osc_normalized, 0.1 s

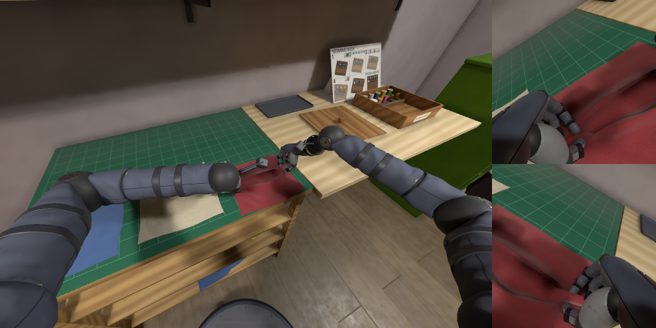R 599 -145 812, -13 19 -97, 87 50 -2, 2, tips 16 35 122, 17 61 123, 6 44 69, -10 40 61, -21 40 55. L 506 33 811, 5 -20 -98, -94 -33 1, 0, tips 16 -36 121, 17 -58 122, 7 -43 70, -10 -40 62, -21 -39 56. Base. Head 0 45. Camera 131 0 1305, 71 0 -71, 0 -100 0

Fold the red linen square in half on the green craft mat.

[0.000, 0.000, 0.000, 0.000, 0.000, 0.000, 0.86, 0.000, 0.000, 0.000, 0.000, 0.006, 0.003, 0.000, 0.000, -0.006, 0.000, 0.000, 0.000, -0.002, 0.002, -0.009, 0.000, 0.000, 0.000, 0.000, 0.000, 0.000, 0.93, -0.003, 0.009, 0.004, -0.003, -0.010, 0.004, 0.000, 0.000, -0.011, 0.001, -0.002, -0.011, 0.000, 0.000, 0.000, 0.000, 0.000, 0.000, 0.000, 0.000]
